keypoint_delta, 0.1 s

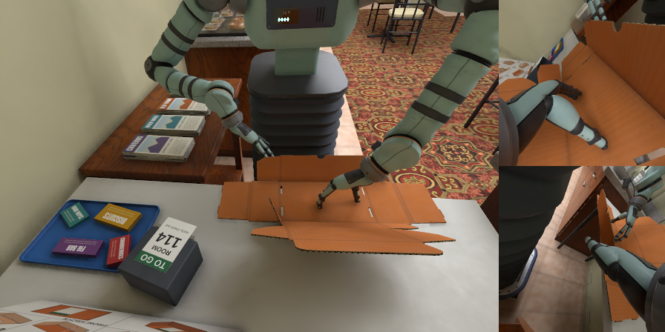R -32 519 657, -9 99 5, 84 11 -53, 23, tips 46 87 62, 22 121 81, 3 125 90. L 205 532 456, -3 100 0, 100 3 8, 81, tips 14 10 103, 18 -89 104, 2 -91 104. Base. Camera 1324, -4 66 75, 100 6 0

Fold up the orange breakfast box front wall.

R480497481491498498501500498t501500500m500504495 L502510501492499500507500503t498498501i501500500m502504502 B500500500
